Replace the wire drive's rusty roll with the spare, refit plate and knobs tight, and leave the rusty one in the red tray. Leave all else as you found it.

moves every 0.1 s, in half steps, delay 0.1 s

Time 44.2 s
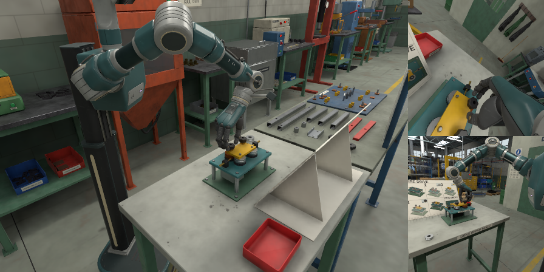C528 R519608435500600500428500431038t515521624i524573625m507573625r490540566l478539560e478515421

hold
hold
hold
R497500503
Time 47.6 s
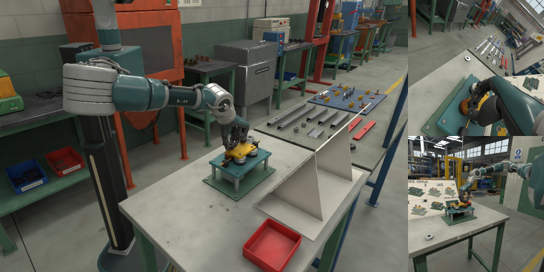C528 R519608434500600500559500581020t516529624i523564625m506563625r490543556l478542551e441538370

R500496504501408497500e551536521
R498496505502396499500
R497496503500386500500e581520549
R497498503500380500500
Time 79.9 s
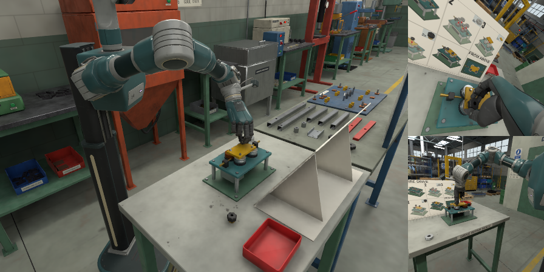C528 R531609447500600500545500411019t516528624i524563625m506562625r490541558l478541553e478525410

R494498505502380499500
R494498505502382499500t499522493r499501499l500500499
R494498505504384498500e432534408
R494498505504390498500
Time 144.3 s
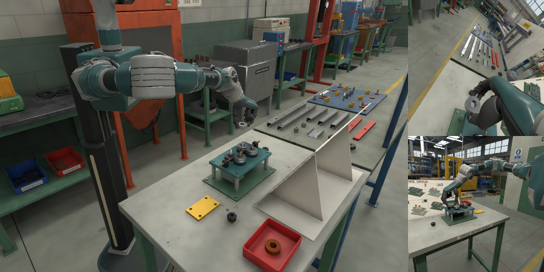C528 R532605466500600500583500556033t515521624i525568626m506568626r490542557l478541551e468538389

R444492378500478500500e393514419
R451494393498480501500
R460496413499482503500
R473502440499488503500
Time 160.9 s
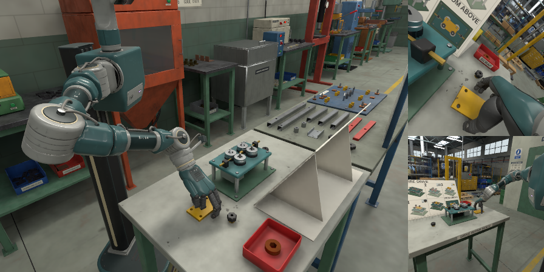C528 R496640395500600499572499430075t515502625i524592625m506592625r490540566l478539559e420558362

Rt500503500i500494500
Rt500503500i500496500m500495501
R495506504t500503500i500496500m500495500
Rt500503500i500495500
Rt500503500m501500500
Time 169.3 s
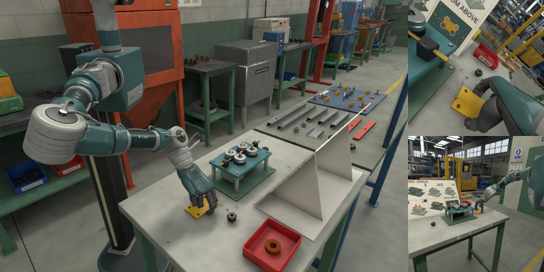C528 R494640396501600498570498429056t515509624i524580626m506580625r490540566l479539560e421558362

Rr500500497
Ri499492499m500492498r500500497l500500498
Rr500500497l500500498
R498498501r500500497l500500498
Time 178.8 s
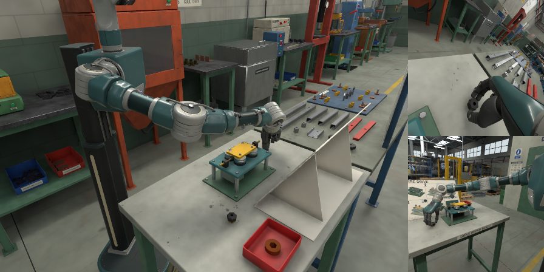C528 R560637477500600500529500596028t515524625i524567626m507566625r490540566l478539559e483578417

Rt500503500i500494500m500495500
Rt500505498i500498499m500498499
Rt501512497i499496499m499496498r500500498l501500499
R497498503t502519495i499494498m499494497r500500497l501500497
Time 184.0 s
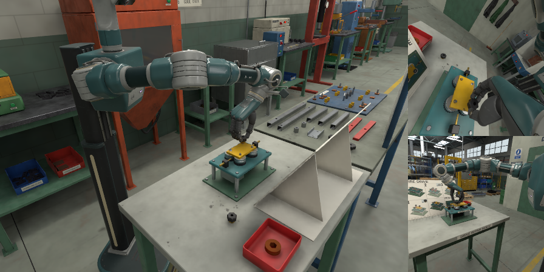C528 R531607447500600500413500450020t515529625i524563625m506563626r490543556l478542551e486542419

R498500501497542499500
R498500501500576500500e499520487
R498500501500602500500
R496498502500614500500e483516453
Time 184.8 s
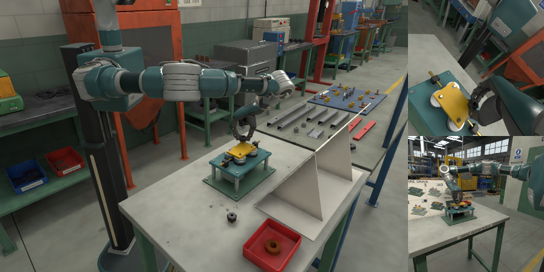C528 R531607447500600500416501554020t514529625i524562625m506563626r490543556l478542551e481546405

R499498503500618500500
R498498501500620500500e426474419
R499498503499618498500t504518495
R497498503499612498500e435448453
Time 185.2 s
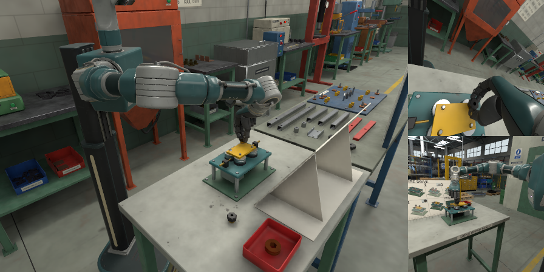C528 R531607447499600499484501599020t514529625i524563626m507563626r490543556l478542551e467543388

R497498503501606497500
R497498503501584497500e466426498
R497498503499558498500
R497500503500542500500
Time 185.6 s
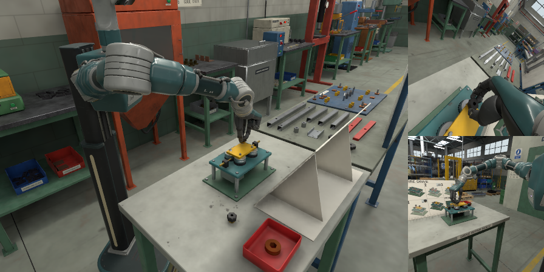C528 R531607447500600500553500585020t515528625i524563626m507563626r490543556l478542551e457530382

R495500504500536500500
R495498504500536500500
R497500503498536501500e508436551
R495500504498536501500e506458537
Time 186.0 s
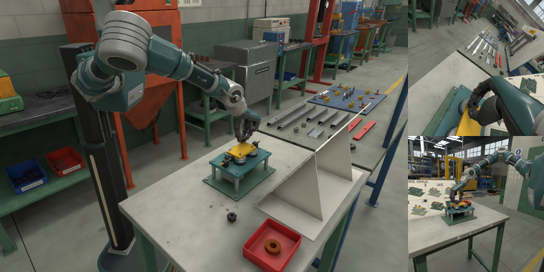C528 R531607447501600500575499566020t515528625i524562626m507563625r490543556l478542551e456517388

R495500504498536501500e501482517
R495500502501538502500e501494508
R495500504499538503500e502504499
R495500504498538501500e503518488
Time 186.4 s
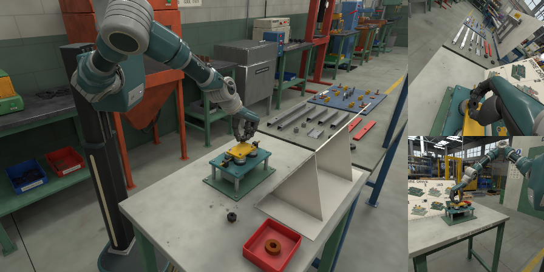C528 R531607446500600500589500545020t514529625i524563626m506563626r490543556l478542551e457511394

R495500504498538501500e506530480
R495500504500544500500e510538478
R495502504498568501500e521558479
R496502502498594501500e541574494
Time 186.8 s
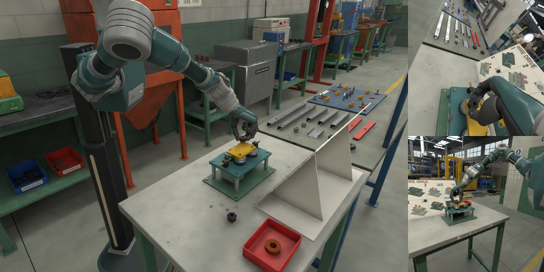C528 R531607447500600500598500519020t514529625i524563626m506563626r490543556l478542551e458515391

R496500502498612501500
R496500502498618501500
R496502502496620502500
R496502502497620503500e564514583
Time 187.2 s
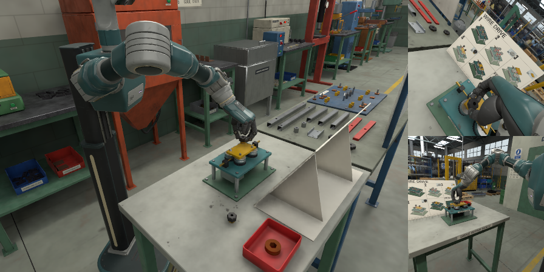C528 R531607447501600500586499449020t515528625i524563626m507563625r490543556l478542551e468524396

R496502502499620503500
R496500502499620503500e550528572
R496500502499620503500
R496500502499616503500e535530559
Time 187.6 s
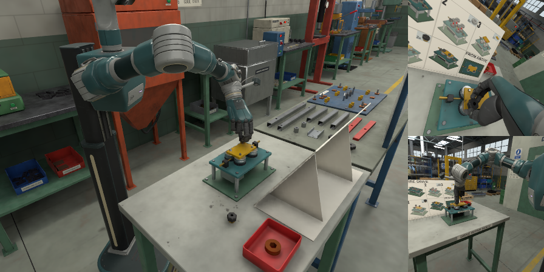C528 R531607447501600500520500402020t515528625i524562626m506563625r490543556l478542551e479527411

R496500502499594503500
R496500502498568501500
R498500501500554500500e512518517
R496502502501550502500e509496529
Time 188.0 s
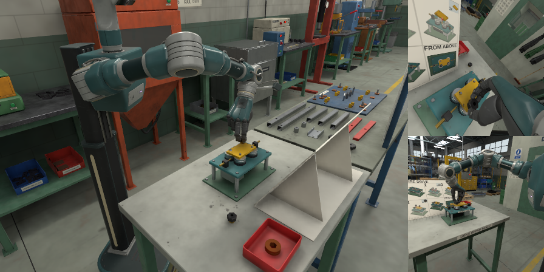C528 R531607447501600499454500411020t515528625i524562625m506563625r490543556l478542551e484532419

R497502503499550503500e504458562
R497502503499554503500e500438592
R499500503500552500500e499450589
R500498500501532497500
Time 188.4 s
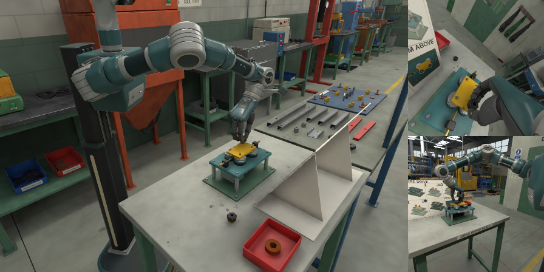C528 R531607447500600499425499434020t515528625i524562625m506562625r490543556l478542551e485525430

R500500500
Rt504519494
hold
R498498501
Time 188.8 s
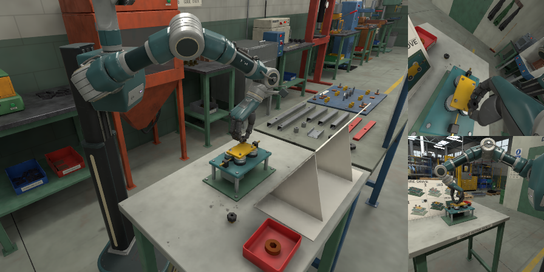C528 R531607447501600500417501445020t515528625i524562625m506562625r490543556l478542551e484522435

R498496501e501498508
R498492501
R498490501
R498490501
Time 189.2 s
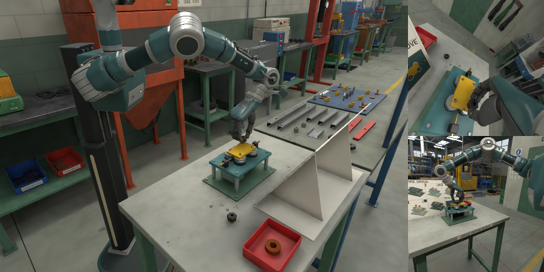C528 R531607447501600500417500444020t516528625i524562626m506562625r490543556l478542551e484521436

hold
hold
R496498502
hold
hold
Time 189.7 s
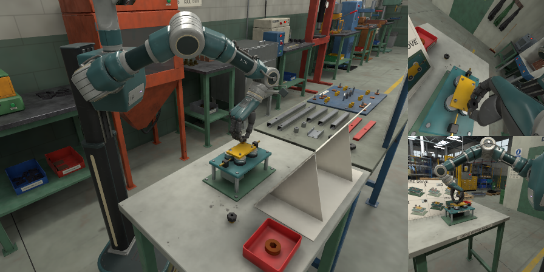C528 R531607447501600500417501444020t516528625i524562626m506563626r490543556l478542551e484521436

Rt502519494m500492496
R498498501
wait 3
R498494501t501516496i498492497m499493497
R499490503500498500500t501507499i499496499m500497499
R499490503500494500500t500499500i500501500m500501500
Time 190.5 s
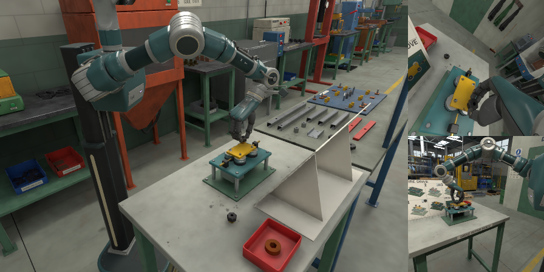C528 R531607447501600500417501444020t516528625i524562626m507563625r490543556l478542551e484521436

R498492501500484500500e502506490
R496496502500448500500t500498500i500501500m500501500e498508468
R496502502500410500500t500498500i500502500m500502500e495512441
R497502503500386500500t500496500i500505500m500505500r500500501e491518423
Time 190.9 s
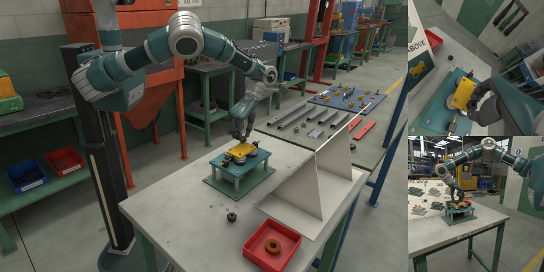C528 R531606447500600500427500432024t516525625i524564626m507564626r490543556l478542551e483521433

R499500503502382499500t499493499i500508500m500508500r500497503l500499501e486526412
R499500503501382497500t499496499r500498506l501498505
R501498502501384497500t499499500r500499504l500499504
R497498503499382498500t500501500r500500503l500499503
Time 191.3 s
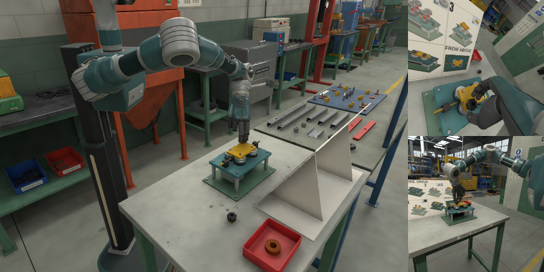C528 R531606446500600500499500400037t515520624i524571626m507572626r490540559l478540553e480524417

R497500503499382498500r500500502l501498503
R499500503501384497500t500501500e446492419
R499500503502384499500r500500502l501499502e440514407
R499500503502382499500r500500502l500500501
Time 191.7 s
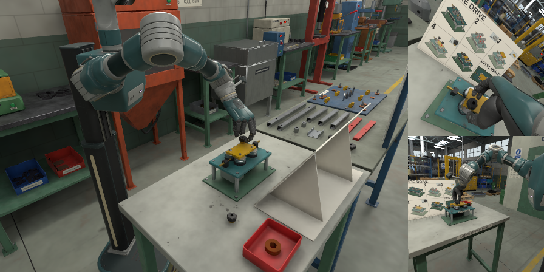C528 R531606447500600500574500432037t515521625i524572626m507573626r490540563l479538557e471520402

R498502501502386499500r500500502
R500500500501400497500r500500502l500501501
R499500503502414499500
R499500503502424499500l500501501
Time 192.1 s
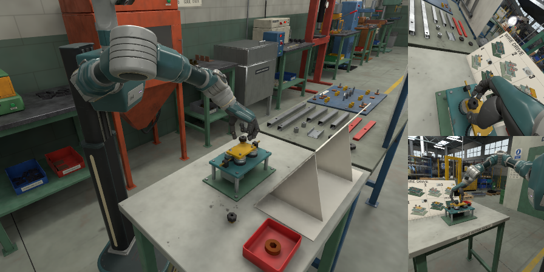C528 R530607447500600499600500505037t515521625i524572626m507573626r490540565l479538558e458526385

R501498502502430499500l500500501
R502498499502436499500
R502500499501438497500e491560471
R500500500499436498500e497592469
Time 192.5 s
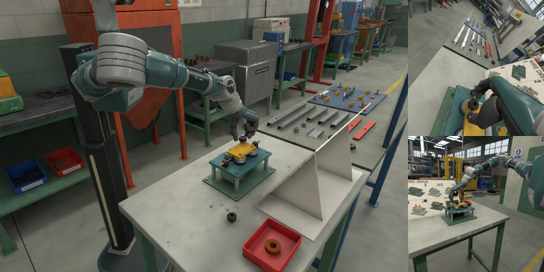C528 R531607447500600499585501553037t515521625i524572626m507573626r490540566l479539559e454529381

R500502500499428498500e508610479
R499500503500420500500e517604494
R498500501500410500500e533594514
R498500501500398500500
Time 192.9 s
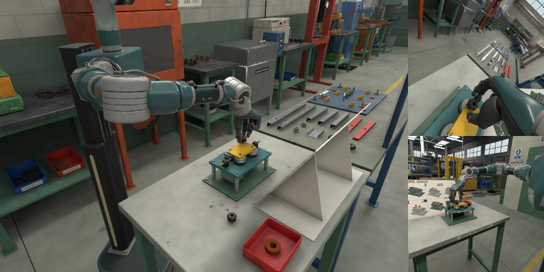C528 R531607447500600499550501587037t515521625i524572626m507573626r490540566l479539559e456548377

R499500503501386497500
R500500504501382497500
R500500504499380498500e578498585
R497500503498380501500e576484595
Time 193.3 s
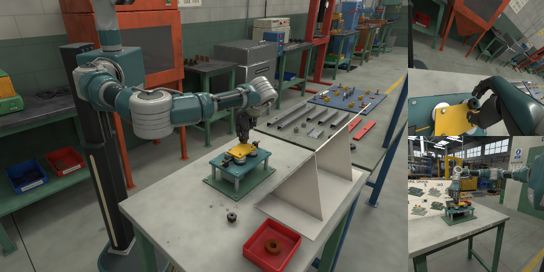C528 R531607446501600500476500597037t515521625i524572626m507573626r490540566l479539559e468559387

R499498503497382499500
R499500503497382499500e558484592
R499500503497382499500
R500498500497380499500
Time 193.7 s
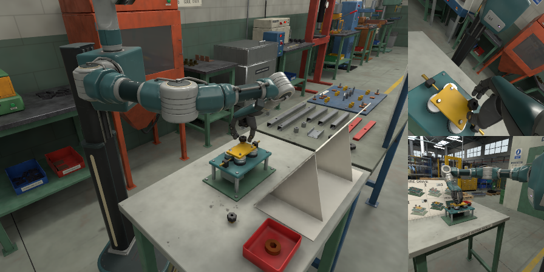C528 R531608447500600501412500547037t515521625i524572626m507573626r490540566l479539559e481556405

R498500501497384497500e524440562
R499498498497392497500e511434543
R497496499497412499500
R500498500498450501500
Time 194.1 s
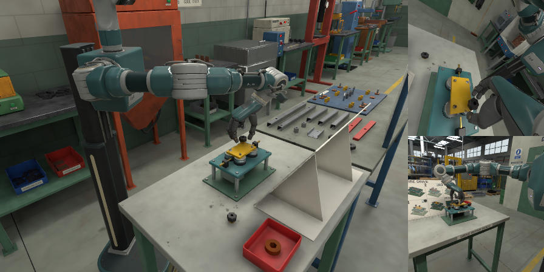C528 R531608447500600500405501469037t515521625i524572626m507573626r490540566l479539559e486547416

hold
hold
hold
R497498503t500505500i500494500m500494500
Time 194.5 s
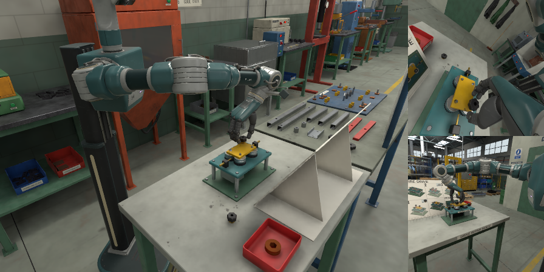C528 R531608447500600500414500449037t515521625i524572626m507573626r490540566l479539559e486545418

R497498503499502498500t500506500
R497498503499504498500i500493500m500494500
R497498503500506500500t500505500i500493500m500494500
R497500503500512500500t500505500i500493500m500494500
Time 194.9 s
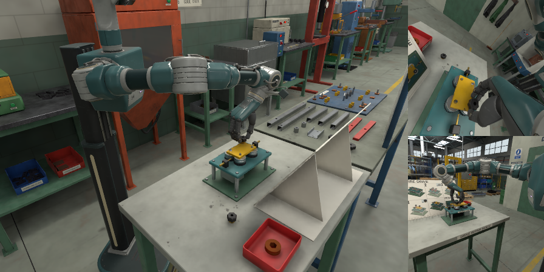C528 R531608447501600499413500451025t515526625i524566626m507567626r490540566l479539559e486545418

R499500503500522500500t500500499m500494499
R499500503500558500500t500505498i499496498m499497498e498512495
R499500503500594500500t501512496i498494497m499495497r500500498l500501498
R499500503500614500500t502519495i498491497m499492496r500500497l501500497e488516464
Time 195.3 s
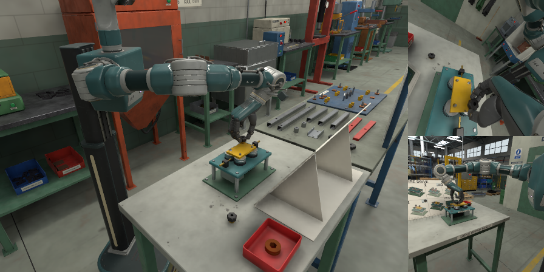C528 R531608447500600499403500477022t515527624i524563626m506564626r490540566l479539559e486546417

R499498503500618500500i498490497l501501497
R497498503500618500500r500500497l501501497
R497498503500618500500m500491497r500500497e453502416
R497498503500618500500l500500498
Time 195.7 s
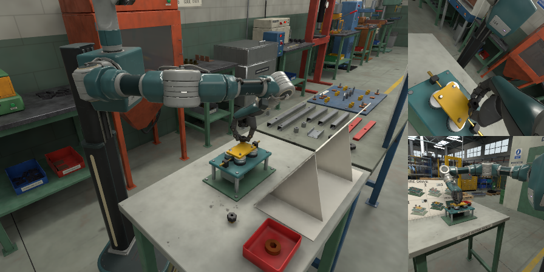C528 R531608447500600500417500556020t515529624i524563626m506563625r490540562l479540556e482550406

R497496503500618500500r500500497l500500498e433488410
R498496501500618500500
R499498503500618500500m500492497r500501497l500501498e424476425
R497498503500612500500
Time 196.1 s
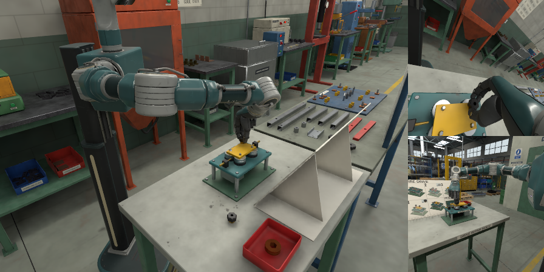C528 R531608447500600499486501599020t515528624i524563626m506563626r491540559l479540553e469547388

R497498503499606498500e443446462
R497498503499592498500t503517495r499501499l500501499
R497498503500576500500
R497498503500566500500e490420522
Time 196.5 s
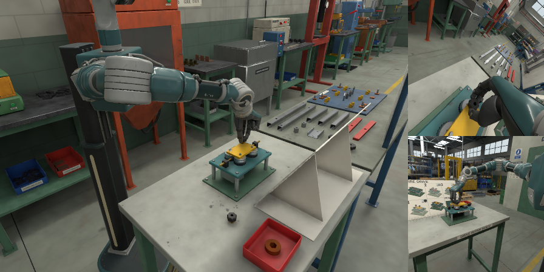C528 R531608447500600500554500584020t514528624i524562626m507563626r490541557l478541552e457537380

R498498505498562501500r500501499l500500499
R496498506498556501500
R495498504498550501500e510418561
R495498504498546501500e508452542
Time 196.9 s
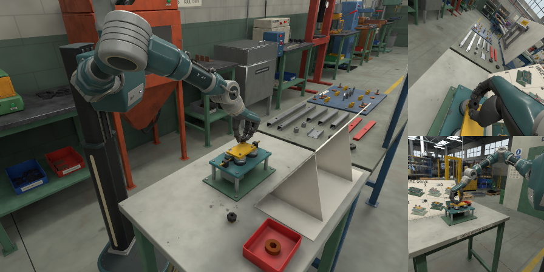C528 R531608447500600501584500555020t513528624i524562626m507564626r490542556l478542551e456519387

R495500504496544502500t505517495m499491496r500501500e507492510
R495500502496546502500e508524488
R495500502496566500500e515554475
R496500502496592500500e532568488
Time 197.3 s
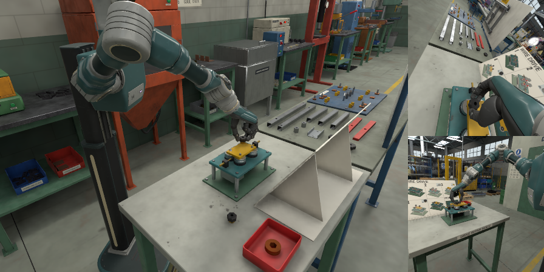C528 R531608447500600501597500524020t514529624i524563626m506564626r490543556l478542551e457515390

R496500502496610500500
R497500503496616502500
R497500503496618502500t503515496i498488496e570500582
R499500503496620502500
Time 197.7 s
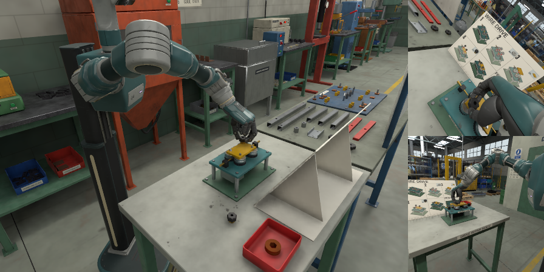C528 R531608447501600501587500451020t515530624i524564626m506564625r490543556l478542551e466523394

R498500501495620502500e561512586
R496500502495620502500
R497498503497618503500
R497500503499618503500e540536559
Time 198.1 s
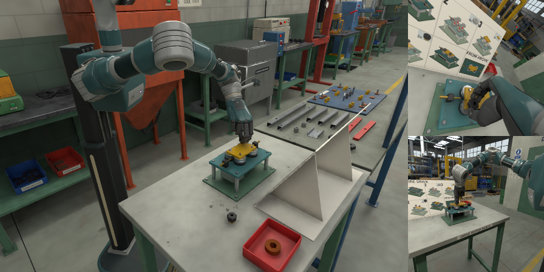C528 R531608447501600500521500402020t517529624i524563626m506563625r490543556l478542551e478525410

R497500503498618501500e531528554
R497498503496618502500t501517495m500493497
R497500503497598503500e517498556
R497500503499570503500e505454579
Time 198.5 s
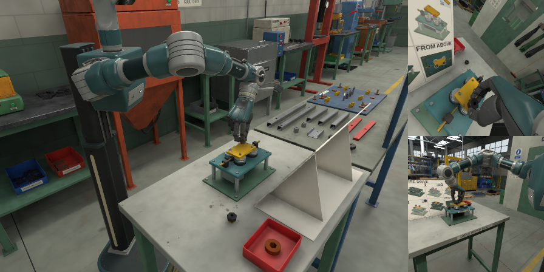C528 R531608447500600500442500419020t517528624i524563625m506563625r490543556l478542551e484532420

R497498503500554500500e499442589
R499498503500542500500e498468569
R501498502500522500500
R498498501500506500500
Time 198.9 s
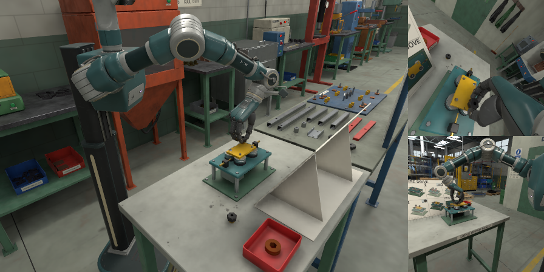C528 R531608447500600499417500444020t516528624i524563625m506563625r490543556l478542551e484523435

R498498501t500517495
hold
Rt500510497i499494498m500495498
Rt501502500i500499500m500499500
R497500503500498500500t501499500i500501500m500501500
R497500503500494500500t500499500i500501500m500502500
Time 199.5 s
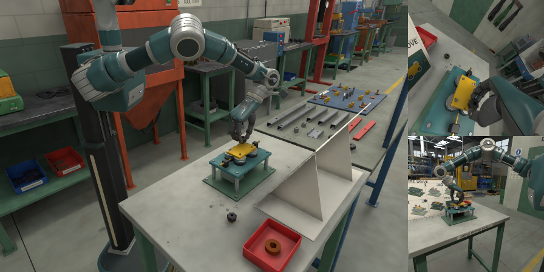C528 R531608447500600500417500444022t515527624i524563626m506564625r490543556l478542551e484523436

R496500502500474500500t500498500i500502500m500502500e499502489
R496500502500434500500t500498500i500502500m500503500e495502465
R496500502500400500500t500493500i500508500m500507500r500499502l500499502e492508438
R497498503502384499500t500495500r500497504l500499503e489518417
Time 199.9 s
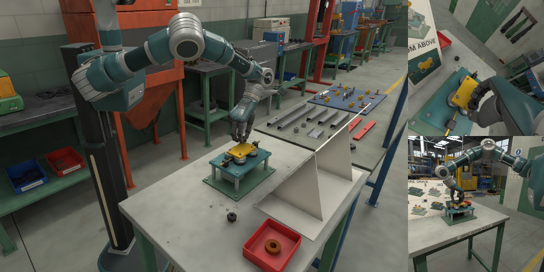C528 R531608447500600500438500422027t516525625i524566626m506567625r490543556l478542551e484522433

R497498503502382499500t499497500r500497505l501497504e484528406
R501498502501384497500r500499506l501499505
R501500502501384497500r500500504
R500496504501382497500r500501503l500500503
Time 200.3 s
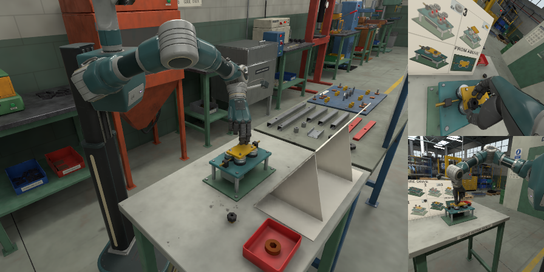C528 R531608447500600500516500401037t515521625i524573626m506572625r490540562l479539556e480525416

R497498503499382498500r500500502e450484424
R498498501501384497500r500500502l500500502
R498500501502384499500
R498500501502382499500e433534401
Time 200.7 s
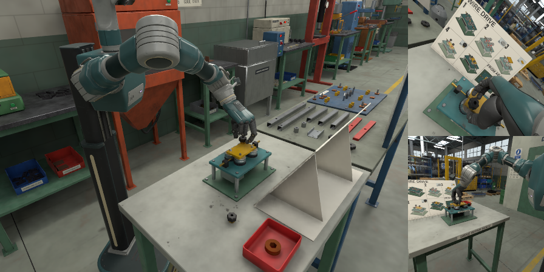C528 R531608447500600500584500445037t515521625i524573626m506572625r490541565l478539559e470522401

R498500501501388497500
R500498500501404497500
R499498503502418499500
R502498504502426499500e476500480
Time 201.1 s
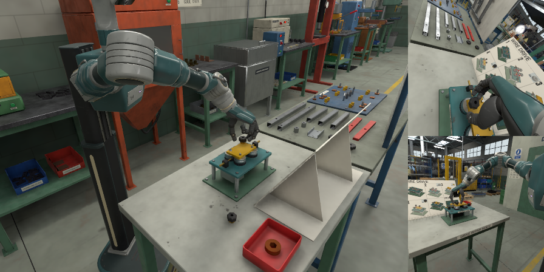C528 R530608447500600499599500517037t515521625i524573626m506572625r490541566l478540559e458527384

R501500502502432499500
R502498499501436497500e490538478
R500500500499438498500e491576467
R499500498499436498500e500600471
